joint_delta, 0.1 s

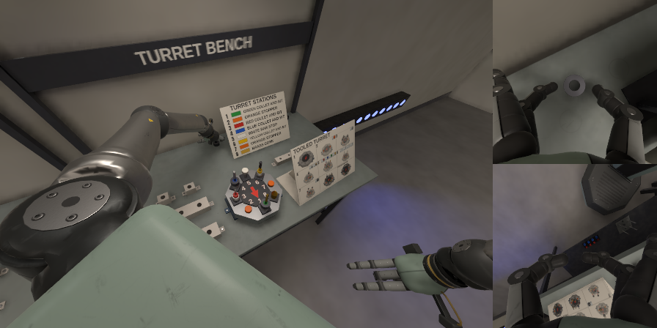R joints 111 60 -124 133 -69 -1 39, 372 -263 202, -3 5 -100, -51 86 6, 18, tips 0 -19 129, 23 102 129, 0 17 131, -23 102 129. L joints 74 50 -121 47 -22 -3 -141, 680 636 50, 50 28 -82, 47 -88 -2, 55, tips 0 37 145, 23 -102 130, 0 -35 146, -23 -102 129. Torso joints 855. Base. Head 32 50. Camera 120 42 757, 54 34 -77, 54 -84 0

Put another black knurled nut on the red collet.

R512503506506491513505499t500500500i500500500m500500500r500500500 L495487500476498511505484t500492499i500502501m500512498r500504503 T491 B500500500
